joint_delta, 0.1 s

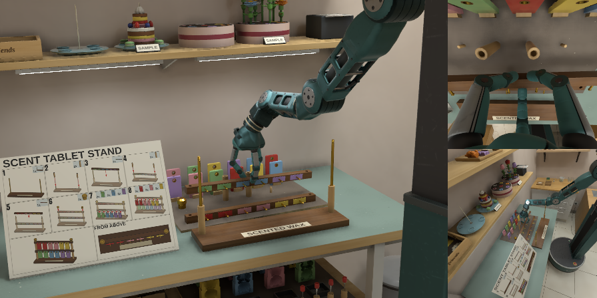R joints 7 38 45 36 -63 114, 620 -13 96, 1 -1 -100, -68 -74 0, 24, tips 0 -17 152, 16 9 152, -22 13 154. Torso joints 784. Base. Camera -725 952 667, 81 -52 -28, -55 -83 -3

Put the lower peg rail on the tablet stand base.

R500499503499498501485t499503499i495502499m512492495 B500500500
